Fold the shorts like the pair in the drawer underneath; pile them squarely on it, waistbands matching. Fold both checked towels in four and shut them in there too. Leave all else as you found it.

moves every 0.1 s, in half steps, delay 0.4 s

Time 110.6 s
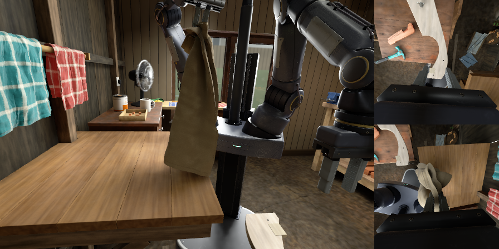C516 R505474398483599498402483491010e477443462 L575556328500600500400500491044e571451391

hold
hold
hold
hold
hold
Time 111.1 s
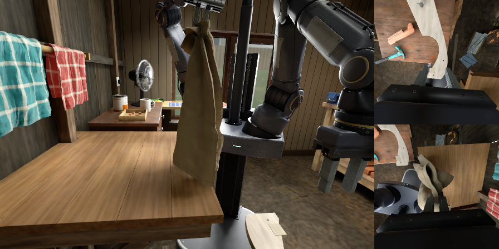C516 R505474398483599498402483491010e477443462 L575556328500600500400500491044e571451391

hold
hold
hold
hold
hold
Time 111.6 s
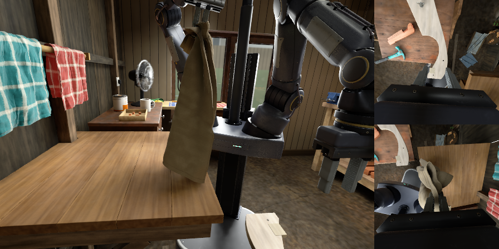C516 R505474398483599498402483491010e477443462 L575556328500600500400500491044e571451391

hold
hold
hold
hold
hold
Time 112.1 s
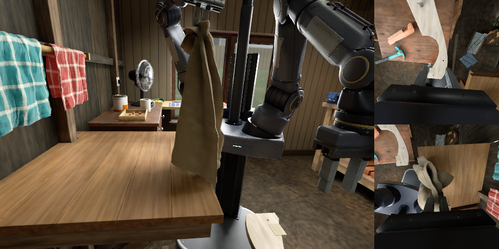C516 R505474398483599498402483491010e477443462 L575556328500600500400500491044e571451391

hold
hold
hold
hold
hold
